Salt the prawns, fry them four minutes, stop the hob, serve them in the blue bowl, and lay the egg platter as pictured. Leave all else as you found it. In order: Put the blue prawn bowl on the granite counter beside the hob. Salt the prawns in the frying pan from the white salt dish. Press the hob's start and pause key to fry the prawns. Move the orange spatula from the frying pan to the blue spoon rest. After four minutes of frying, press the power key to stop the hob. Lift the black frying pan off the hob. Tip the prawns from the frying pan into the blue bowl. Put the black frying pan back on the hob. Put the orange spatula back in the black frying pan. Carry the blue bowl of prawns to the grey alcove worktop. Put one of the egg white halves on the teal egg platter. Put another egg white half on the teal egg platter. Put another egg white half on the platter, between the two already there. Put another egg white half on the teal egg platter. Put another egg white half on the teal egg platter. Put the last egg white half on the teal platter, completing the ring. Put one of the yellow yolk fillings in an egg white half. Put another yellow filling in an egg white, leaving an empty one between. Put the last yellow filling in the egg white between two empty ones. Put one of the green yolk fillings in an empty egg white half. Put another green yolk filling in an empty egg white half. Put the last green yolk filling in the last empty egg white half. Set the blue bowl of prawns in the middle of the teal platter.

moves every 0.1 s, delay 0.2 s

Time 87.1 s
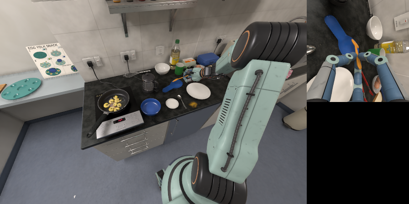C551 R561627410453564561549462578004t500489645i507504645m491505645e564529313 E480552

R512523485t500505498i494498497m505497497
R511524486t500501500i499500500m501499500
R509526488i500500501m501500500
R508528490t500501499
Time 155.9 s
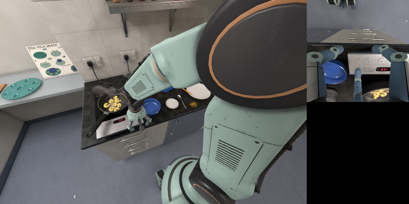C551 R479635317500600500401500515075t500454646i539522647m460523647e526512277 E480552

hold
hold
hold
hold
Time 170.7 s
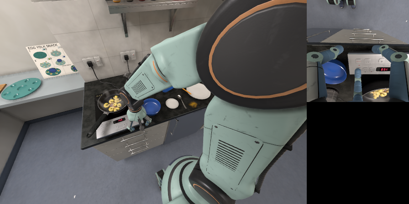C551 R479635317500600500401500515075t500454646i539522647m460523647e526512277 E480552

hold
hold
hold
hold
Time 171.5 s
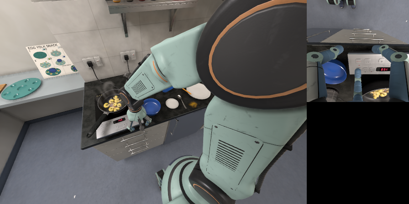C551 R479635317500600500401500515075t500454646i539522647m460523647e526512277 E480552

hold
hold
hold
hold
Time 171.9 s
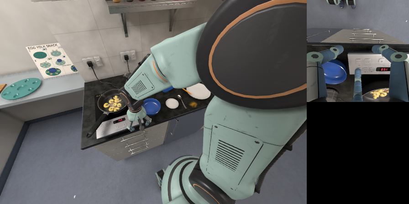C551 R479635317500600500401500515075t500454646i539522647m460523647e526512277 E480552

hold
hold
hold
hold
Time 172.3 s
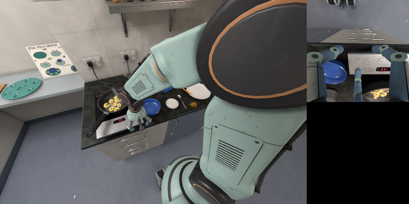C551 R479635317500600500401500515075t500454646i539522647m460523647e526512277 E480552

hold
hold
hold
hold
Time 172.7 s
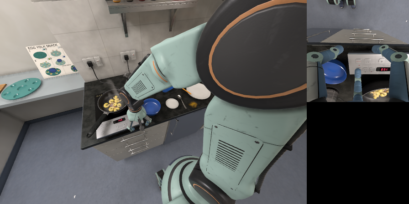C551 R479635317500600500401500515075t500454646i539522647m460523647e526512277 E480552

hold
hold
hold
hold
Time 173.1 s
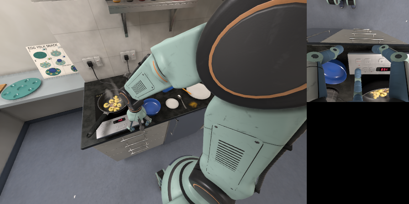C551 R479635317500600500401500515075t500454646i539522647m460523647e526512277 E480552

hold
hold
hold
hold
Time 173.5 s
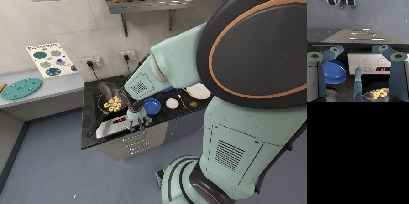C551 R479635317500600500401500515075t500454646i539522647m460523647e526512277 E480552

hold
hold
hold
hold
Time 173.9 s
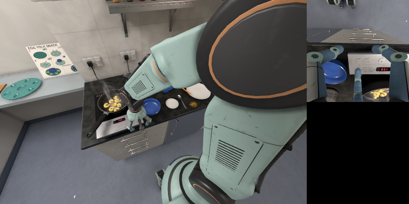C551 R479635317500600500401500515075t500454646i539522647m460523647e526512277 E480552

hold
hold
hold
hold
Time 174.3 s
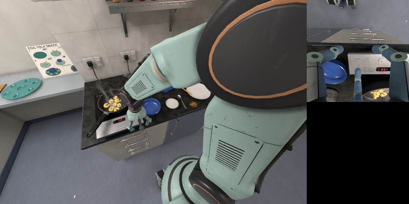C551 R479635317500600500401500515075t500454646i539522647m460523647e526512277 E480552

hold
hold
hold
hold
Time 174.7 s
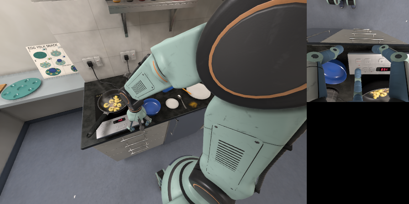C551 R479635317500600500401500515075t500454646i539522647m460523647e526512277 E480552

hold
hold
hold
hold
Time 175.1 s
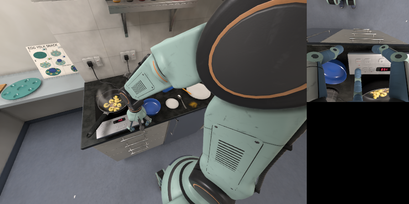C551 R479635317500600500401500515075t500454646i539522647m460523647e526512277 E480552

hold
hold
hold
hold
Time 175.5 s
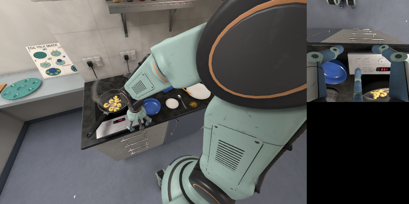C551 R479635317500600500401500515075t500454646i539522647m460523647e526512277 E480552

hold
hold
hold
hold
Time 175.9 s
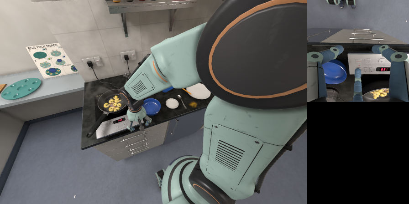C551 R479635317500600500401500515075t500454646i539522647m460523647e526512277 E480552

hold
hold
hold
hold
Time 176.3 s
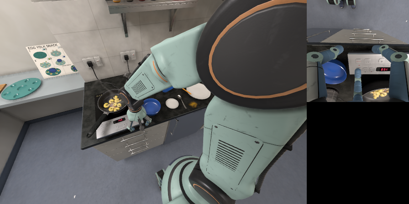C551 R479635317500600500401500515075t500454646i539522647m460523647e526512277 E480552

hold
hold
hold
hold
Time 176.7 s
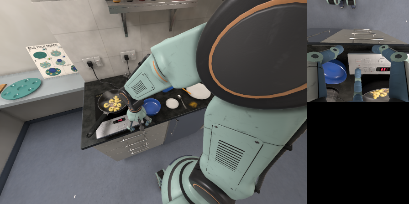C551 R479635317500600500401500515075t500454646i539522647m460523647e526512277 E480552

hold
hold
hold
hold
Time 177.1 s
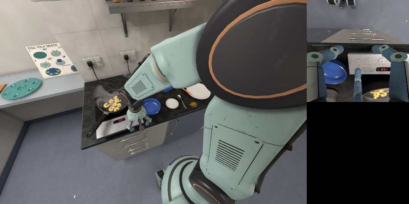C551 R479635317500600500401500515075t500454646i539522647m460523647e526512277 E480552

hold
hold
hold
hold
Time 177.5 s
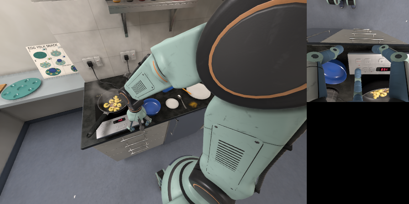C551 R479635317500600500401500515075t500454646i539522647m460523647e526512277 E480552

hold
hold
hold
hold
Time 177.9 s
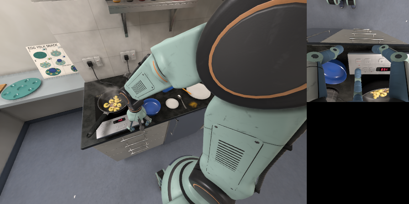C551 R479635317500600500401500515075t500454646i539522647m460523647e526512277 E480552

hold
hold
hold
hold
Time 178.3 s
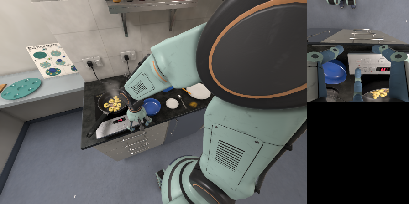C551 R479635317500600500401500515075t500454646i539522647m460523647e526512277 E480552

hold
hold
hold
hold
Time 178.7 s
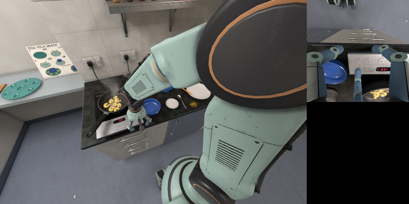C551 R479635317500600500401500515075t500454646i539522647m460523647e526512277 E480552

hold
hold
hold
hold
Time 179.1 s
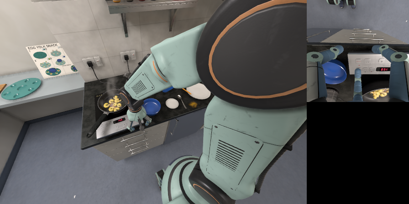C551 R479635317500600500401500515075t500454646i539522647m460523647e526512277 E480552

hold
hold
hold
hold
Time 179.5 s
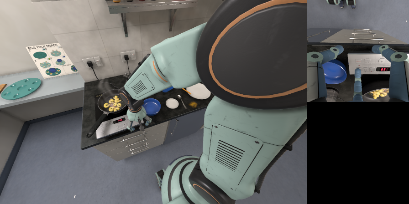C551 R479635317500600500401500515075t500454646i539522647m460523647e526512277 E480552

hold
hold
hold
hold
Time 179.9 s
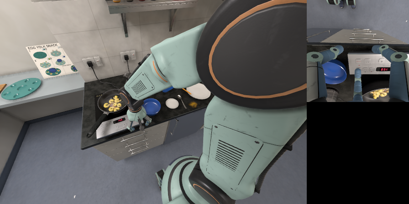C551 R479635317500600500401500515075t500454646i539522647m460523647e526512277 E480552

hold
hold
hold
hold
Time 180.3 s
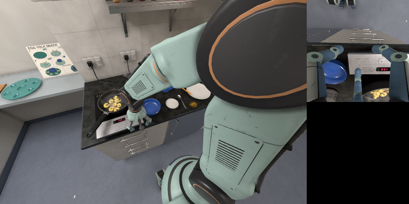C551 R479635317500600500401500515075t500454646i539522647m460523647e526512277 E480552

hold
hold
hold
hold
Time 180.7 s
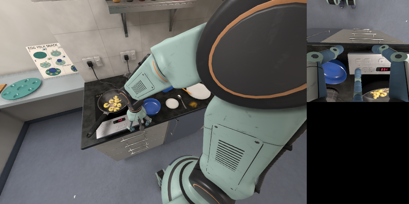C551 R479635317500600500401500515075t500454646i539522647m460523647e526512277 E480552

hold
hold
hold
hold
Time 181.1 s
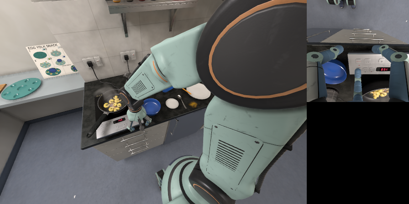C551 R479635317500600500401500515075t500454646i539522647m460523647e526512277 E480552

hold
hold
hold
hold
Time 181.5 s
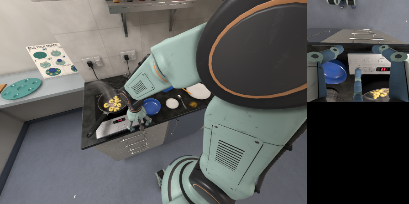C551 R479635317500600500401500515075t500454646i539522647m460523647e526512277 E480552

hold
hold
hold
hold
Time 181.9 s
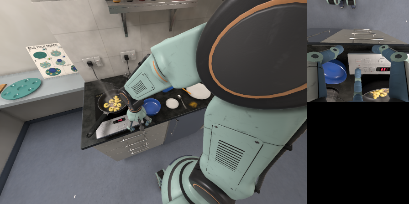C551 R479635317500600500401500515075t500454646i539522647m460523647e526512277 E480552

hold
hold
hold
hold
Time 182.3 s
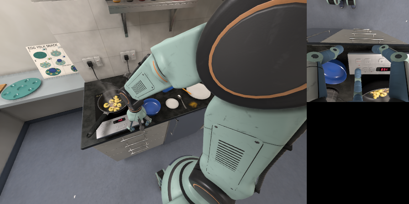C551 R479635317500600500401500515075t500454646i539522647m460523647e526512277 E480552

hold
hold
hold
hold
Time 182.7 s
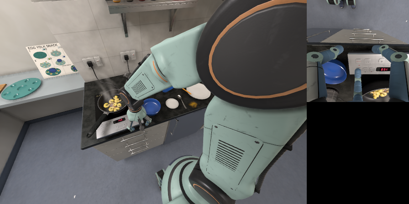C551 R479635317500600500401500515075t500454646i539522647m460523647e526512277 E480552

hold
hold
hold
hold
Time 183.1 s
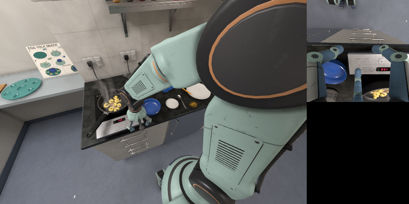C551 R479635317500600500401500515075t500454646i539522647m460523647e526512277 E480552

hold
hold
hold
hold
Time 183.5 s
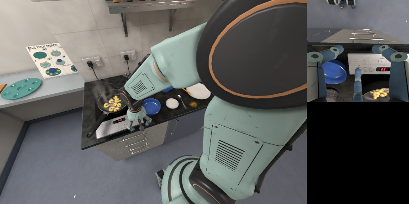C551 R479635317500600500401500515075t500454646i539522647m460523647e526512277 E480552

hold
hold
hold
hold
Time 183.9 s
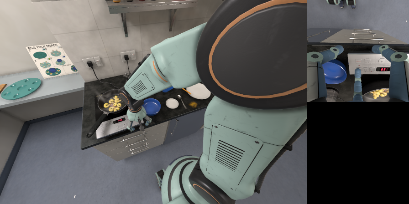C551 R479635317500600500401500515075t500454646i539522647m460523647e526512277 E480552

hold
hold
hold
hold
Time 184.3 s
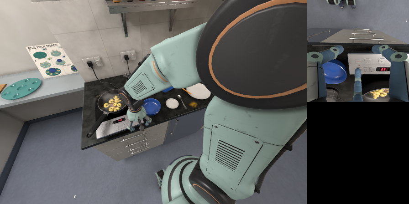C551 R479635317500600500401500515075t500454646i539522647m460523647e526512277 E480552

hold
hold
hold
hold
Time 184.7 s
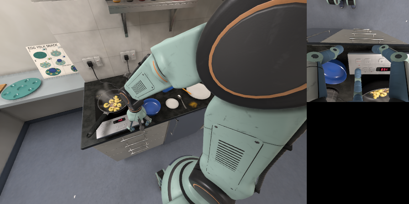C551 R479635317500600500401500515075t500454646i539522647m460523647e526512277 E480552

hold
hold
hold
hold
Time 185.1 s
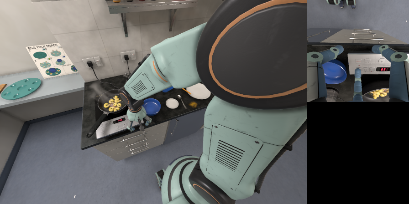C551 R479635317500600500401500515075t500454646i539522647m460523647e526512277 E480552

hold
hold
hold
hold
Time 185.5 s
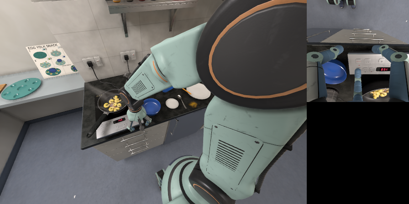C551 R479635317500600500401500515075t500454646i539522647m460523647e526512277 E480552

hold
hold
hold
hold
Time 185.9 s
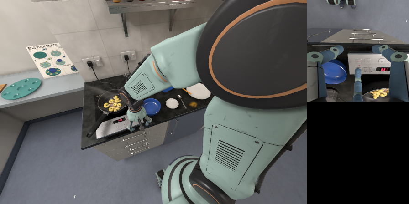C551 R479635317500600500401500515075t500454646i539522647m460523647e526512277 E480552

hold
hold
hold
hold
